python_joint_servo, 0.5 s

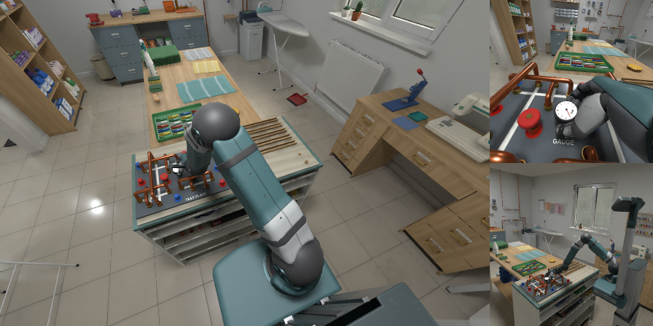R joints -21 45 110 -25 50, 624 258 75, 17 56 -81, 96 -28 0, 50, tips 14 13 125, 23 79 126, 6 78 125. Torso joints 727. Base. Head -21 51. Camera 11 147 792, 58 -22 -78, -35 -94 0
arm.servo_j([-0.372, 0.788, 1.926, -0.439, 0.867])
arm.gripper.move(0.050)
arm.move_thumb(0.014, 0.013, 0.125)
arm.move_index(0.023, 0.079, 0.126)
arm.move_middle(0.006, 0.078, 0.125)
torso.move(0.727)
base.move(0.000, 0.000, 0.000)
head.move(-0.360, 0.896)

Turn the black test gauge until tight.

arm.servo_j([-0.382, 0.708, 1.869, -0.270, 0.564])
arm.gripper.move(0.052)
arm.move_thumb(0.015, 0.015, 0.125)
arm.move_index(0.024, 0.079, 0.126)
arm.move_middle(0.006, 0.079, 0.125)
